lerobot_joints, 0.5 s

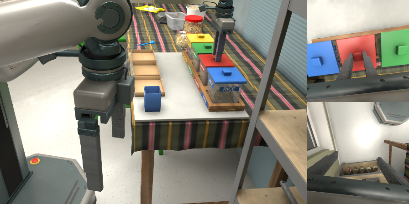R joints 117 65 -103 103 -77 98 -143, 547 -442 245, 0 0 -100, 0 100 0, 128. L joints 101 32 -105 60 -78 87 -138, 766 317 150, 0 0 -100, -27 96 0, 29. Torso joints 596. Base. Camera 682 -825 607, -12 84 -52, 98 17 4
{"right_j1.pos": 116.8, "right_j2.pos": 65.4, "right_j3.pos": -103.2, "right_j4.pos": 102.6, "right_j5.pos": -76.8, "right_j6.pos": 98.5, "right_j7.pos": -143.1, "right_grip.pos": 100, "left_j1.pos": 100.5, "left_j2.pos": 31.9, "left_j3.pos": -104.6, "left_j4.pos": 59.9, "left_j5.pos": -78.1, "left_j6.pos": 86.5, "left_j7.pos": -137.6, "left_grip.pos": 23, "t1.pos": 596.3, "forward.pos": 0.0, "left.pos": 0.0, "turn_left.pos": 0.0}

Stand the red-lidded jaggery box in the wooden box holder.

{"right_j1.pos": 116.8, "right_j2.pos": 65.3, "right_j3.pos": -103.2, "right_j4.pos": 102.4, "right_j5.pos": -76.8, "right_j6.pos": 98.5, "right_j7.pos": -143.1, "right_grip.pos": 100, "left_j1.pos": 100.2, "left_j2.pos": 31.7, "left_j3.pos": -104.7, "left_j4.pos": 59.7, "left_j5.pos": -78.1, "left_j6.pos": 86.4, "left_j7.pos": -137.6, "left_grip.pos": 62, "t1.pos": 595.9, "forward.pos": 0.0, "left.pos": 0.0, "turn_left.pos": 0.0}
